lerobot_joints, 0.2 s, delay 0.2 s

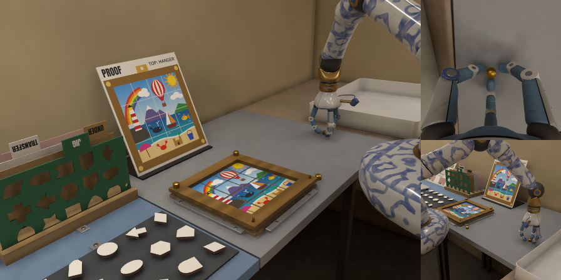R joints 19 56 -16 83 19 44 -121, 532 -263 835, 0 0 -100, 19 98 0, 31, tips 0 -24 147, 20 12 147, -21 12 146. Torso joints 577. Base. Camera -144 845 1321, 71 -60 -37, -66 -75 -6
{"j1.pos": 18.7, "j2.pos": 56.0, "j3.pos": -16.0, "j4.pos": 83.0, "j5.pos": 19.1, "j6.pos": 43.7, "j7.pos": -121.2, "grip.pos": 22, "thumb_x.pos": 0.0, "thumb_y.pos": -23.6, "thumb_z.pos": 146.7, "index_x.pos": 20.4, "index_y.pos": 12.2, "index_z.pos": 146.6, "middle_x.pos": -20.7, "middle_y.pos": 11.7, "middle_z.pos": 146.5, "t1.pos": 577.1, "forward.pos": 0.0, "left.pos": 0.0, "turn_left.pos": 0.0}

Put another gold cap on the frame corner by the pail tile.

{"j1.pos": 18.7, "j2.pos": 56.0, "j3.pos": -15.9, "j4.pos": 83.1, "j5.pos": 19.1, "j6.pos": 43.5, "j7.pos": -121.2, "grip.pos": 14, "thumb_x.pos": 0.0, "thumb_y.pos": -17.5, "thumb_z.pos": 144.5, "index_x.pos": 13.5, "index_y.pos": 7.1, "index_z.pos": 143.3, "middle_x.pos": -13.5, "middle_y.pos": 7.6, "middle_z.pos": 143.3, "t1.pos": 577.0, "forward.pos": 0.1, "left.pos": 0.0, "turn_left.pos": 0.0}
